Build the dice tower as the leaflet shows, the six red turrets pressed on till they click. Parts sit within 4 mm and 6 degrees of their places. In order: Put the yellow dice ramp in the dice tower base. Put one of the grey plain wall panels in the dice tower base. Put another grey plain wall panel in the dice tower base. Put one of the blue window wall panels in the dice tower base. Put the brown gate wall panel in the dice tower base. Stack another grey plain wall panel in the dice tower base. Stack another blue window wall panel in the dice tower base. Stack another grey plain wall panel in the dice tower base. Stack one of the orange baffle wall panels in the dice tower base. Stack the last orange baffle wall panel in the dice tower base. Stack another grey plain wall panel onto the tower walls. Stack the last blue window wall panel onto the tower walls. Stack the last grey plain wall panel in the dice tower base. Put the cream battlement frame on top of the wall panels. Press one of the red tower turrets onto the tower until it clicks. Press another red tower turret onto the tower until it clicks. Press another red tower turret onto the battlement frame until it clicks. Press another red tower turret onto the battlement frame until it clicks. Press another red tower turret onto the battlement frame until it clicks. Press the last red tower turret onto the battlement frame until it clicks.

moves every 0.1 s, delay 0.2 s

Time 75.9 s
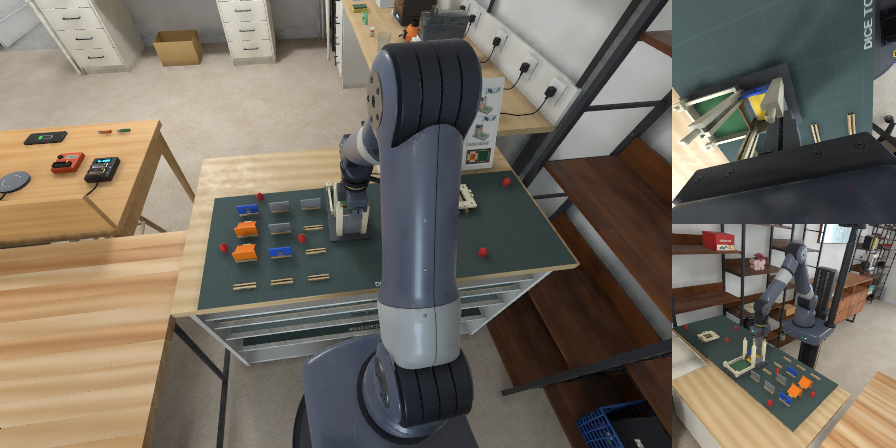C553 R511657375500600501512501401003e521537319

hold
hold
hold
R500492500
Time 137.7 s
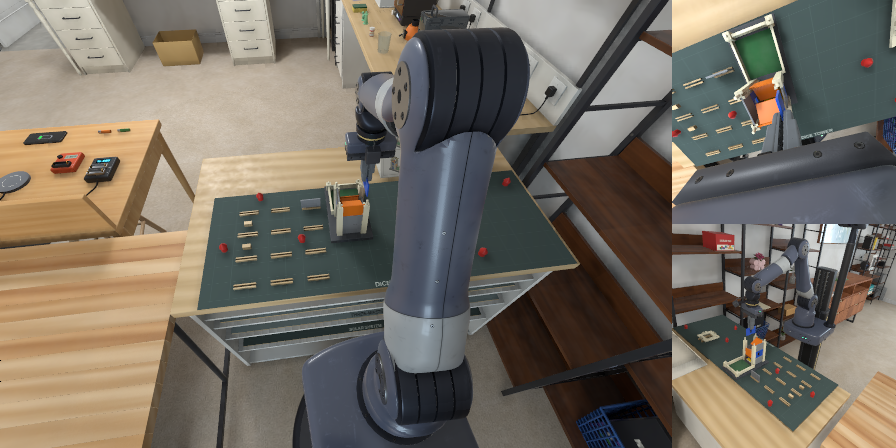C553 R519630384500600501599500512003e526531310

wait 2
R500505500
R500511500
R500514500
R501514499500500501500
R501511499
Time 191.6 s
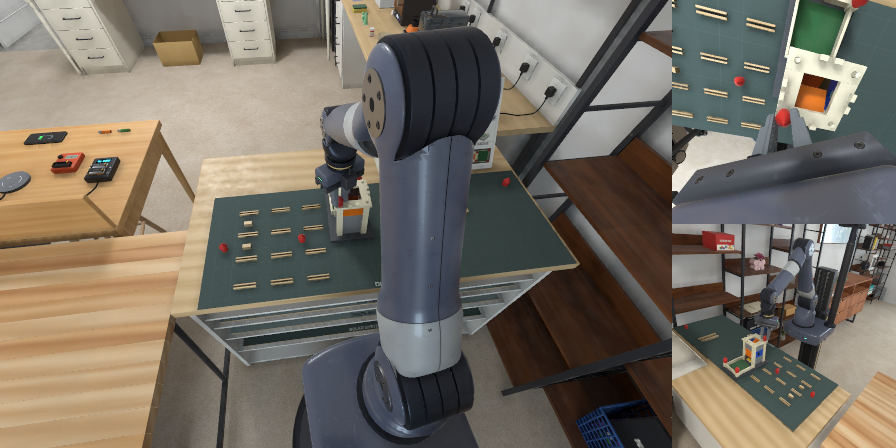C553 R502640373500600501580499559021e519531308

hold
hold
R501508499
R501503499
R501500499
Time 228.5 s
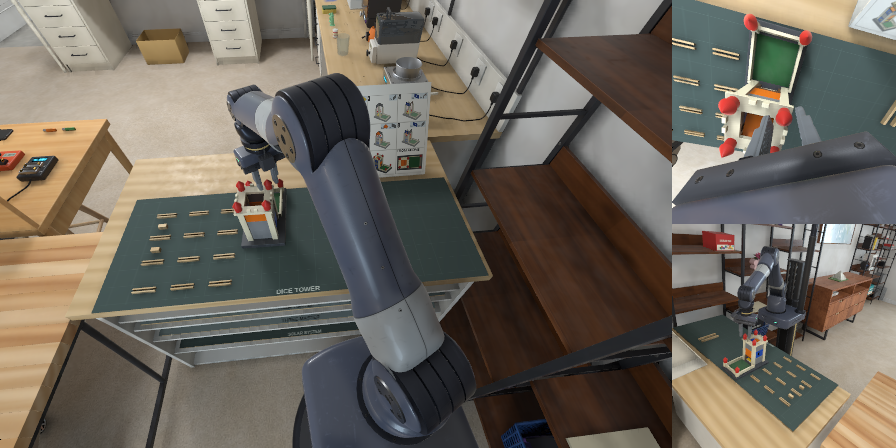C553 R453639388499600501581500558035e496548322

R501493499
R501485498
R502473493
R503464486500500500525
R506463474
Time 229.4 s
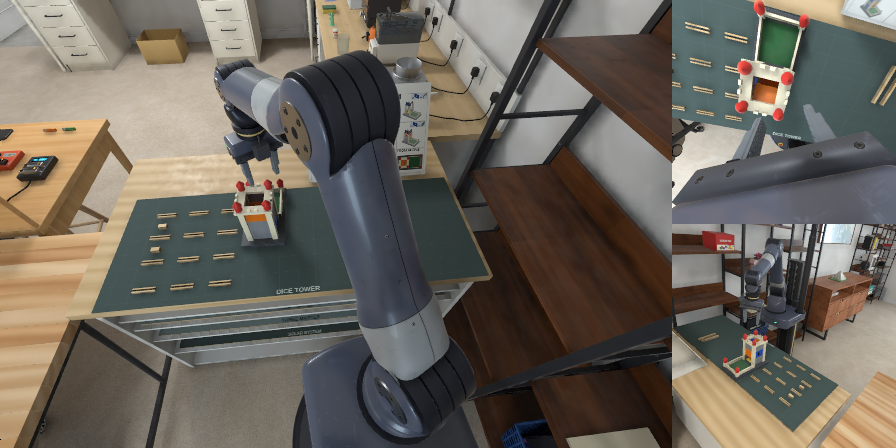C553 R456620375499600501581500558060e501537311

R515489456
R514493465
R512496475
R509499485
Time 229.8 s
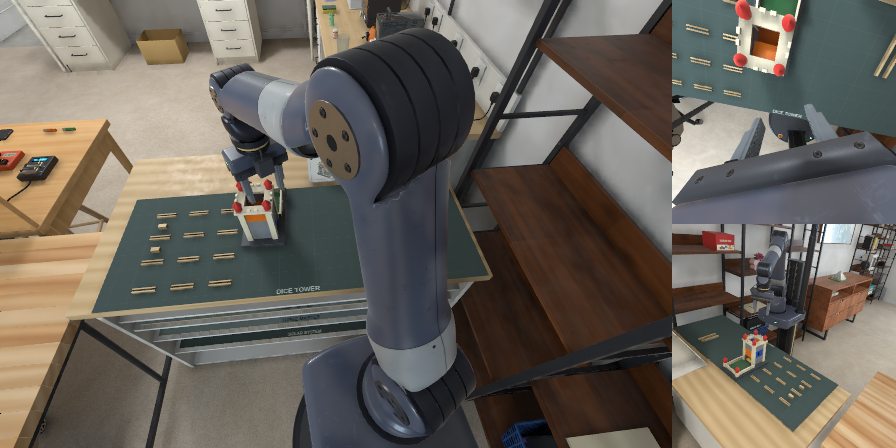C553 R462615356500600501581499558060e509527295

R506499491
hold
hold
hold
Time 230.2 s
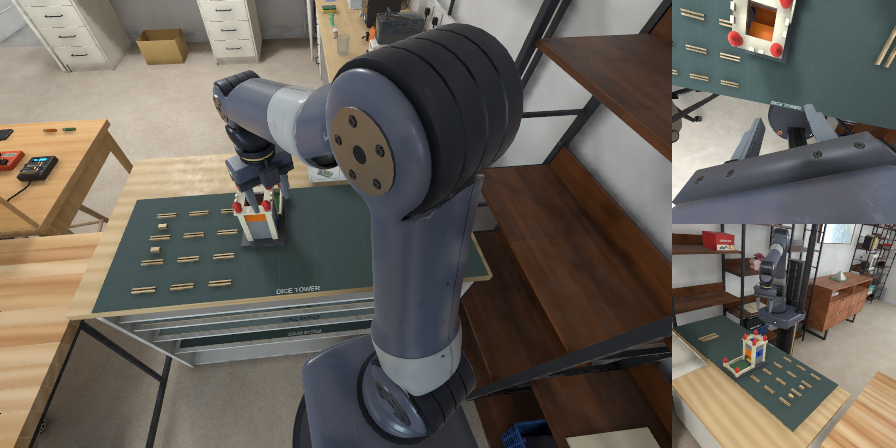C553 R465614350500600501581500558060e513525289

hold
hold
R501500500
hold
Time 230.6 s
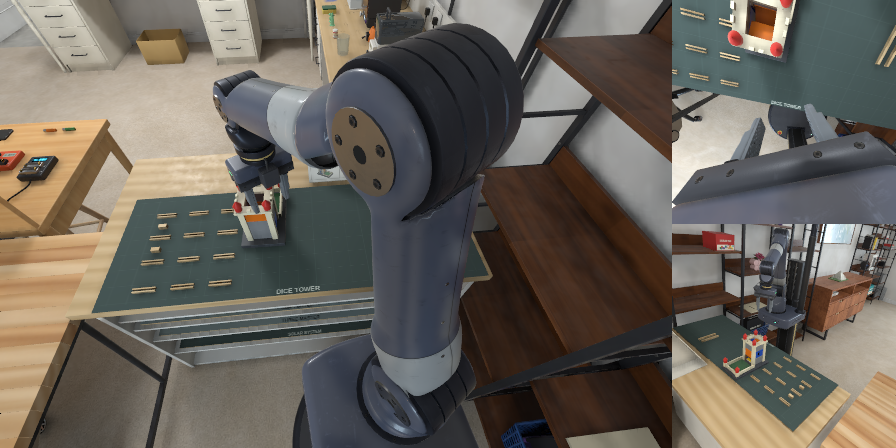C553 R465614350500600500581500558060e513525289

R501500500
hold
hold
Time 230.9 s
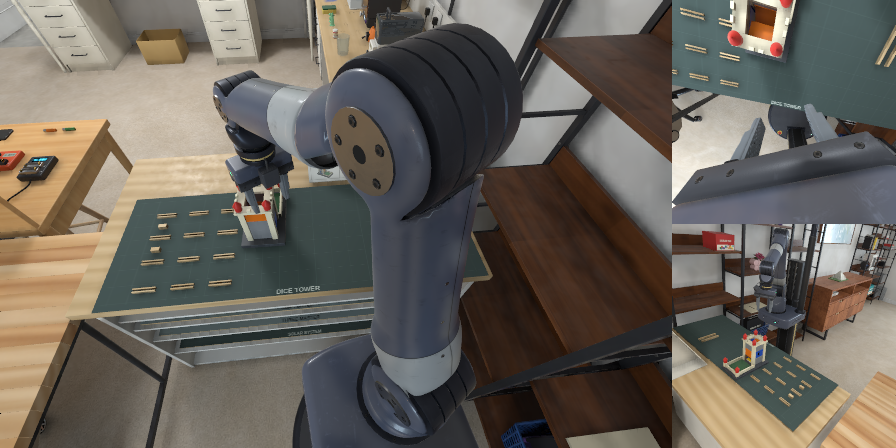C553 R465614350500600500581500558060e513525289

hold
hold
hold
hold
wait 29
done
